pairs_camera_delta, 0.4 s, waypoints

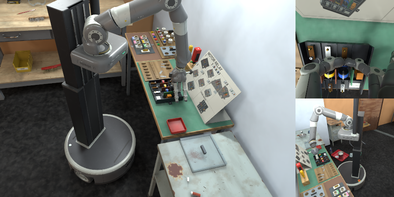R 190 -67 1527, -9 69 72, 26 71 -65, 1, tips 0 -14 159, 30 124 157, 0 10 161, -30 121 161. Base. Camera 1081, 9 -69 -72

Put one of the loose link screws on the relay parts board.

position x=+1 y=-6 z=-7 grip=-1 thumb thumb_x=+0 thumb_y=+9 thumb_z=-6 index index_x=+0 index_y=-14 index_z=+11 middle middle_x=+0 middle_y=-13 middle_z=-9 ring ring_x=+0 ring_y=-11 ring_z=+8 | base forward=+0 left=+0 turn_left=+0.0
